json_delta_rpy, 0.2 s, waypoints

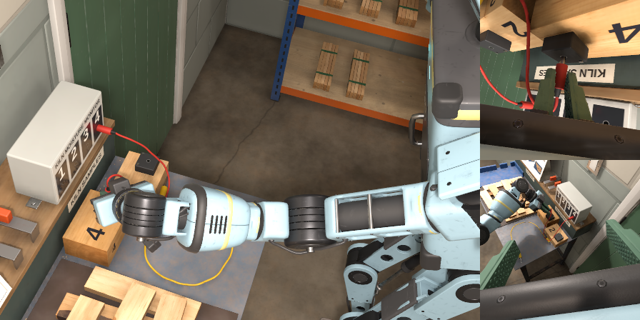R 393 -160 565, 60 63 -50, 80 -49 34, 110. L 675 190 115, 51 -58 -63, 75 66 1, 13. Base. Camera 379 927 1132, 5 -66 -75, -98 -19 11

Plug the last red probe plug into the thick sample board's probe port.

{"right": {"position": {"x": 0.0, "y": 0.0, "z": -0.1}}, "left": {"position": {"x": -1.1, "y": 0.7, "z": -17.9}, "rotation": {"roll": 0.3, "pitch": 0.6, "yaw": 0.0}, "grip": 0.00}, "base": {"forward": -0.2, "left": 0.1, "turn_left": 0.0}}
